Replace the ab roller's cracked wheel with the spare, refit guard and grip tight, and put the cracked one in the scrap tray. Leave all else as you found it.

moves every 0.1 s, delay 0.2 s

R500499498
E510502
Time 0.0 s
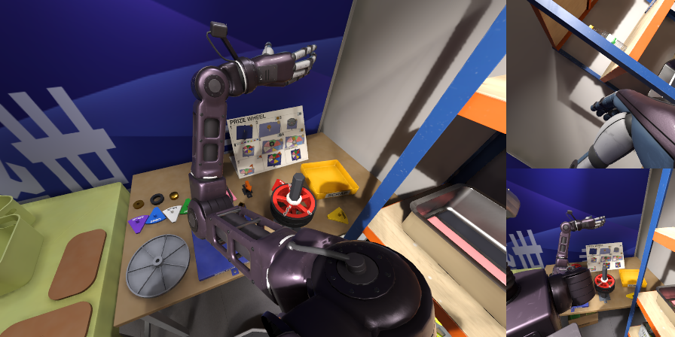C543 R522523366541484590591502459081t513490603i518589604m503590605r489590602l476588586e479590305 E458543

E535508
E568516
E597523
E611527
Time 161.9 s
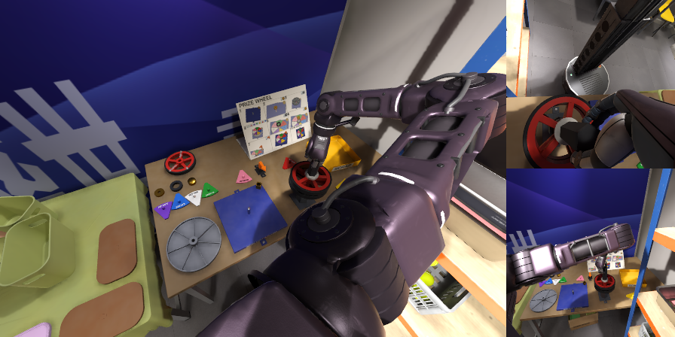C550 R558620359518591538461542418032t512514604i520557605m505559605r492534554l482533549e583541311 E452550

R497500504501553499500r500500498
R497500504501556498500m497472486r500500498l500500498
R498500504501557498500i488477490m501479489r500500498l500500498
R499500503501556498500
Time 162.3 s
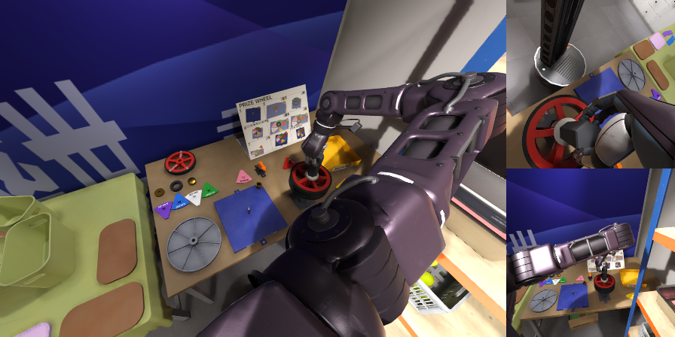C550 R557620360538591517417541461024t509518603i529554604m503555604r492534551l483534546e583541310 E452550

R501500503501557498500t511540481i487475488r500500498l500500498
R501501503501557498500e501494497
R501501503500557498500i490472487r500501498l500501498
R501501502500557498500
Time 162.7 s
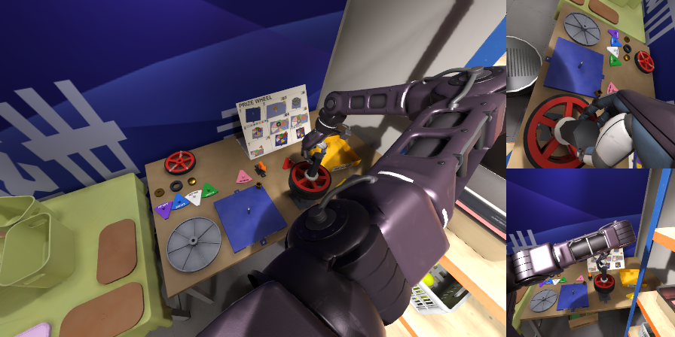C550 R557620360540591489412541523025t510519603i526557605m502555604r492534549l482533544e583538309 E452550

R501501502499557498500
R501501501499556498500t509540481i492469486m502480490r499501499
R502501500499557498500
R502501499498556498500
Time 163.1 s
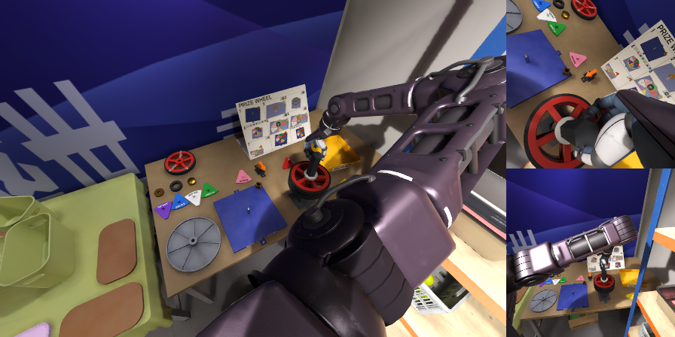C550 R558620361520591464454541579026t513518603i523559605m502554604r492535548l482534543e582533308 E452550

R500501498498556499500m499481491r500501499l500501500
R499501498498557500500
R499501498498556500500
R500501498497551500500
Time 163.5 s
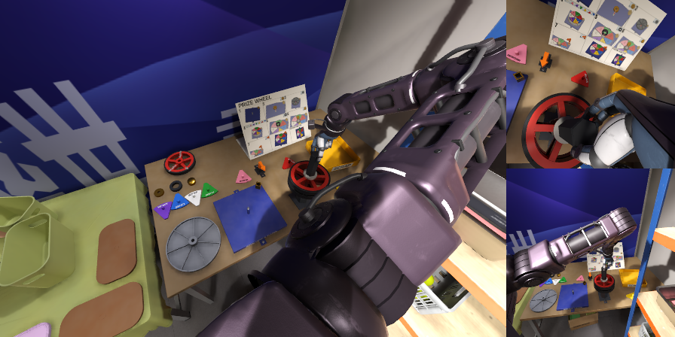C550 R558620361489591461522541589027t515517604i523558605m504554604r491536547l482535543e579528310 E452550

R500501497497545500500
R499501497497535500500
R498501498498525501500
R498501499498514501500
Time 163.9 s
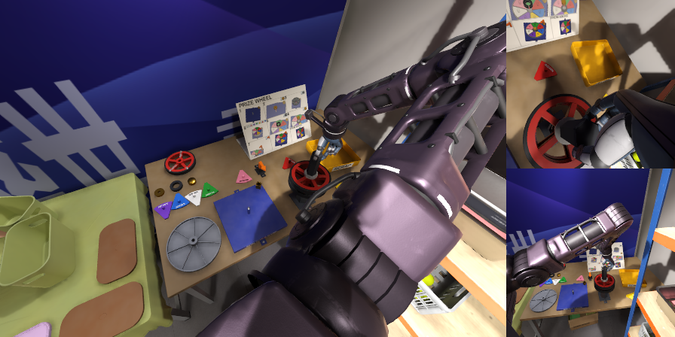C550 R559620361467591477573541555026t513517604i522558605m502554604r492536547l482535543e577526311 E452550

hold
hold
hold
R498501499498510502500
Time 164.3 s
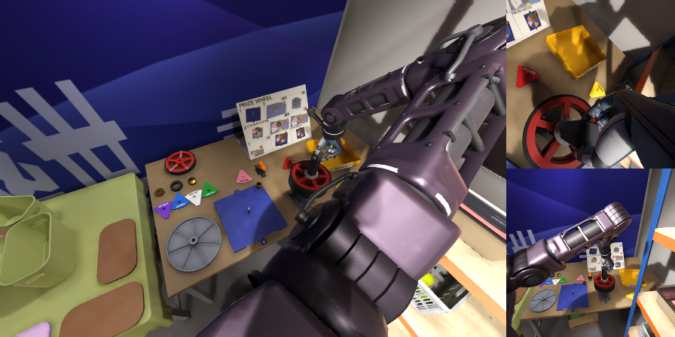C550 R560620361464592483581540542026t512517604i522558605m502554604r492536547l482535543e577526311 E452550

R498501498498521503500
R498501497498527503500
R498501497498527502500
R497501497498527502500t512541480i494470486m502480490
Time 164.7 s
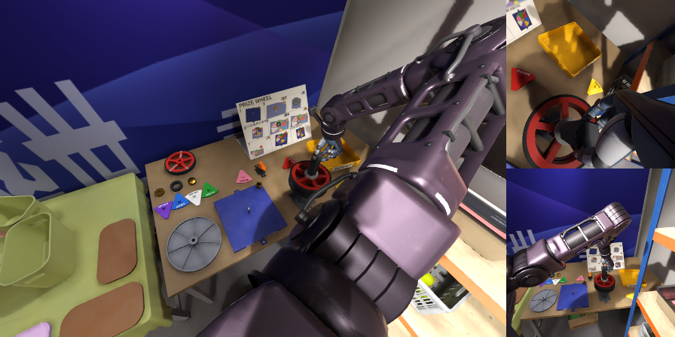C550 R560620361460591491588540523026t510517603i522557605m502555604r492536547l482535543e577526312 E452550

R497501497498526503500
R497501498498518503500
Rt515541480m499480491
hold
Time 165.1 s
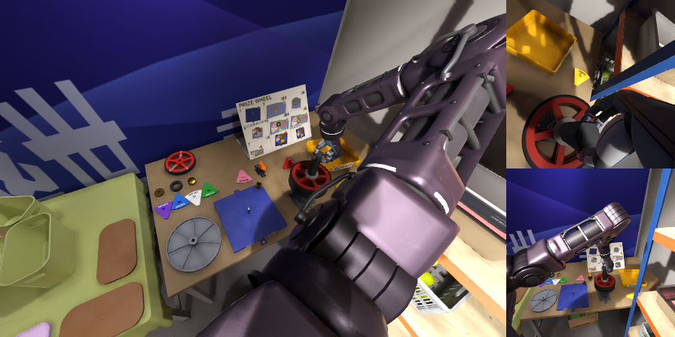C550 R560620360460591504591540495026t507518603i523557605m506556604r492536547l482535543e576526313 E452550

hold
Rt518541480i495471486m504480490
R497501498499504503500
R497501498499510503500t519541479i495472487
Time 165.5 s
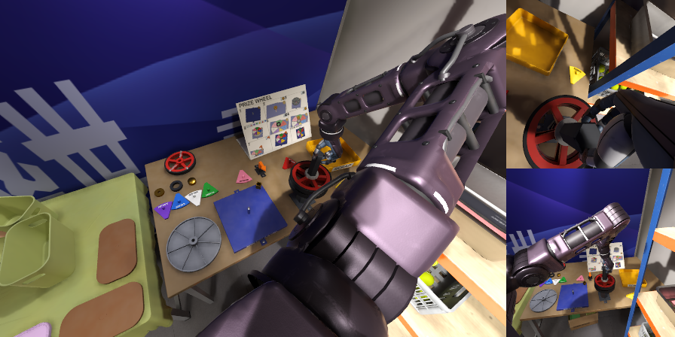C550 R560620360460592504591540494024t505519603i522558605m499554604r492536547l482535543e576526313 E452550

R497501499498515503500
R496501499498518503500
R496501500498515503500t520541479m501480491
R497501500t522541479i495471487
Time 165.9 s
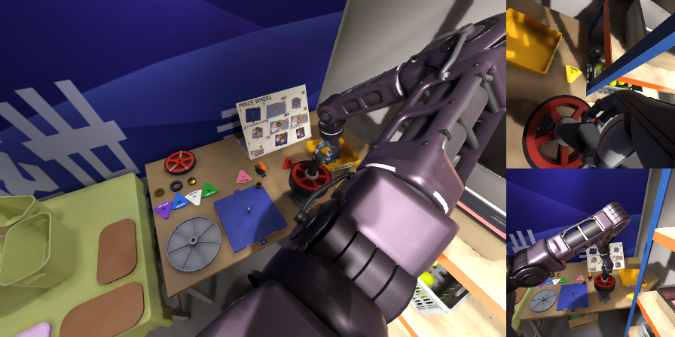C550 R560620360461592509590540483025t504519603i522558605m503556604r492536547l482535543e575526313 E452550

Ri499472488m501490496
Rt516537480i499470487m502501501
R499502504500501503500
R499502505i499470486m501503503
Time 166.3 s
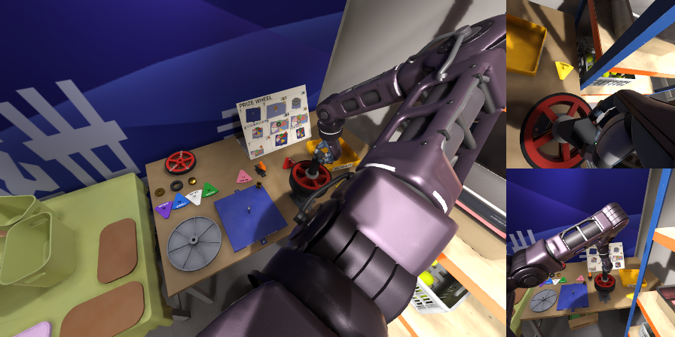C550 R560620360461591512587541473014t510523602i518558605m504541599r492536547l482535543e576526314 E452550

R499502506500501502500
R499502506500502501500m500504503
R499502505500509502500
R499502504500517502500
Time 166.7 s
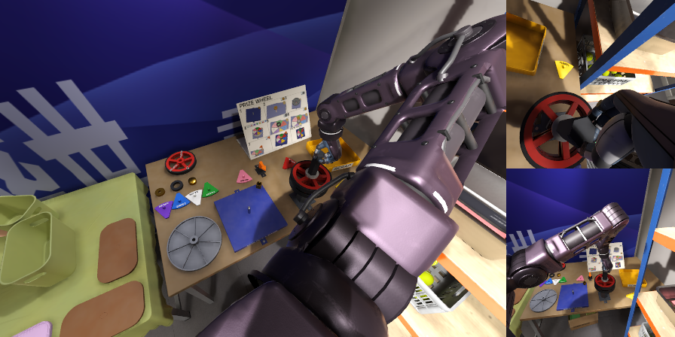C550 R560620360461591513587541473014t511523603i518558605m505542600r492536547l482535543e576526314 E452550

R499502504500522502500
R499502504500523502500
R499502504500524502500t510539479i498470489m499485493
R499502504500522501500
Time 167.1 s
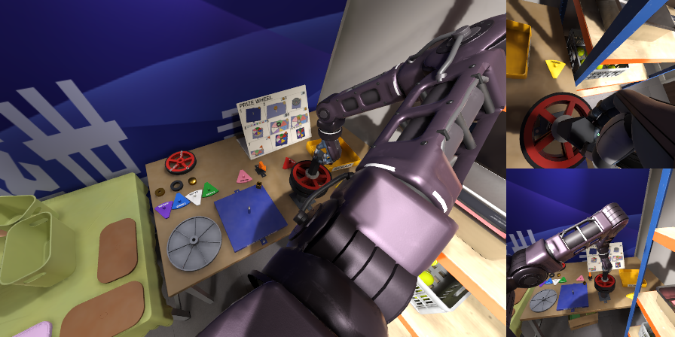C550 R559620359464591521579541455014t508525602i518557605m505545601r492536547l482535543e576527315 E452550

R499502504500515501500
Rt514530482m499486492
hold
hold
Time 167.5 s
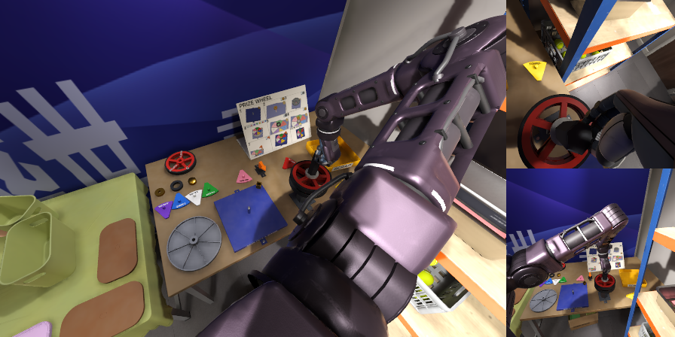C550 R559620359471591529566541437002t502534599i521553606m505543602r492536547l482535543e575527315 E452550

Rt514524487i496478490m500490494r500500501
Rt512506499i498493497m500504500l501499503
Rt507483505i500511500m500520504r500499504l501497504
Rt513474506i501516500m501526504r500498504l501498506
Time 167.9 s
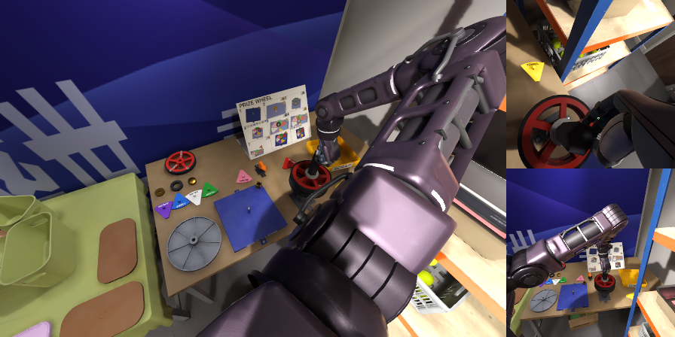C550 R559620359472591529565541436002t500534598i519554606m503544601r492536548l482535543e575527315 E452550

Rt514471505i500517499m502523503
Rt516475502i500511499r500500502l500500503
Rt512486500i500503500m501504500r500500502
Rt502499500l500500501
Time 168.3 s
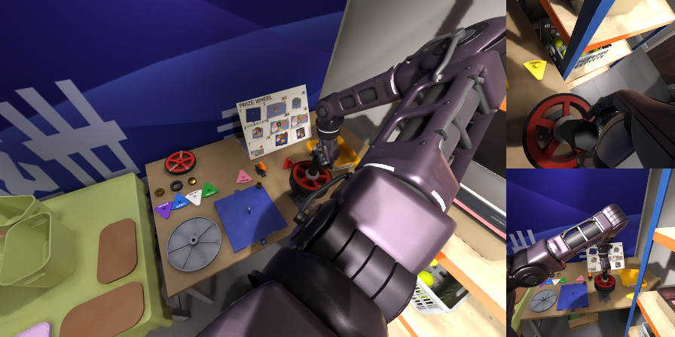C550 R559620359470591530565542437052t512506604i520572605m505570605r492534552l482533549e575527314 E452550

R498499498500495500500t497505500i500498500r500500502
R499500499500488500500t496506501i500499500
R500501501500478500500t498504500
R501501502500467500500r500499501
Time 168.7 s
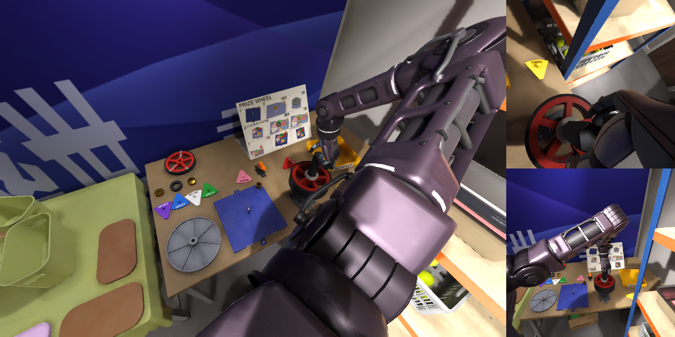C550 R559620359468591527569542441052t514506604i520571605m505571605r492535554l482533550e575527314 E452550

R501501502500462500500
R500501502500463500500
R499501502500465500500
R499501502500466500500
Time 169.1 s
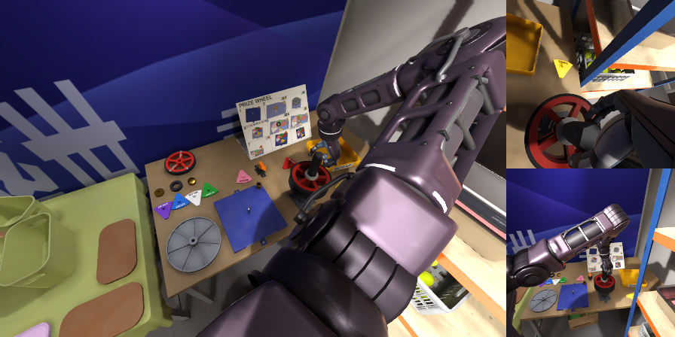C550 R559621360458591507589542485050t513508604i520571605m505571605r492534555l482533550e576527313 E452550

R499501502500464500500
R498501503500461500500
R498501502500464500500
R498501501500472500500
